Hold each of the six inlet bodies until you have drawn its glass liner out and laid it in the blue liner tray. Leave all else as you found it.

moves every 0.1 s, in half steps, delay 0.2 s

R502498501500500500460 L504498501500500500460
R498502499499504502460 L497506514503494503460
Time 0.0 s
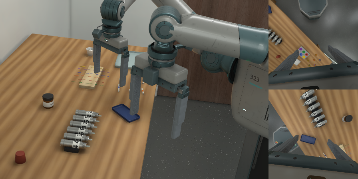C529 R490680583500600500426500568128e525605660 L525646461500600500573500432128e609594459

R490508498501510504460 L486518538509484510460
R482514496501516509460 L476532561516474514460
R478516496500520511460 L470540576521468518460
R476518496500522511472 L468542584525464520469
R476518496500524511500 L466542588527464520500e509508480
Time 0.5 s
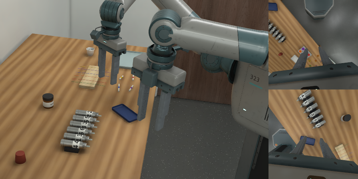C529 R488681582498600500431498572046e525604659 L522650467495600505579507440034e610594457

R476520496500524511500 L466544590529464519500
R476520496498522512500 L464544589530464517500
R478520496498522512500 L464544589530464517500
R478520496498522512500 L464542589533464516500
R478520496498522512500 L466542590533464514500
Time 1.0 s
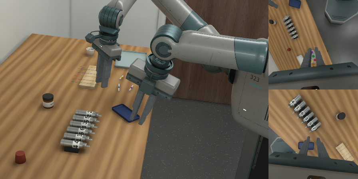C529 R482686582490600501444493582029e524603657 L514659485479596520590527465016e612596453

R478522496498522512500 L466540590536466513500e490522492
R478522496498522512500 L466542590536466513500
R478522496498522512500 L464542589536468511500
R480522497496522511500 L464542589536468511500
R480522497496522511500 L464542587539470510500
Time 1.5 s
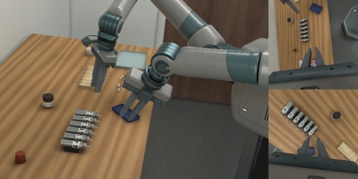C529 R477691581483598502458490590029e522602655 L506668504464587534592540496016e611599451

R480522497496522511500 L467542586539470510500
R480522497496522511500 L467542586540472508500
R482522496496520511500 L468544584540472506500
R482524496494520511500 L468546584542474507500
R482526496493520512500 L469546580543476505500
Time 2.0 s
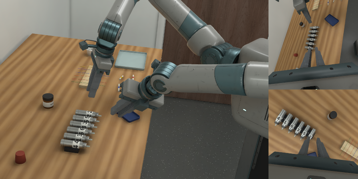C529 R472697580475597504476490596029e519602652 L498679523449572548586541530016e605606453

R484526496493522512500 L469548580543476505500
R486526497493522512500 L470550576544478503500
R486524497494522511500 L470554576545480504500
R485526499494520511500 L472554573546480502500
R486526497493520512500 L472558571546482502500
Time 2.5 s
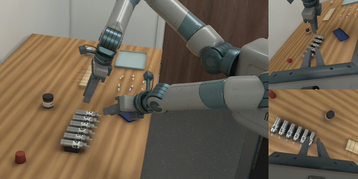C529 R468703579467594504491493599029e517605650 L491689540439554558578529555016e596617457

R488526498493520512500 L475558570546482502500
R490526498493520512500 L476562566546484502500
R492524499492520510500 L479558558542488500500
R494522500492518510500 L484550545536490500500
R496516499 L489536530525492501500
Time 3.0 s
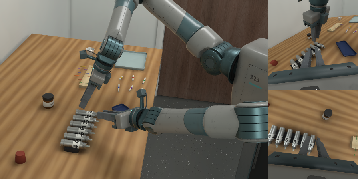C529 R465709579461592505506497600029e513609649 L485702554431534565571508570016e588643458

R500508500498506506500 L496518518515496501500
hold
hold
hold
hold
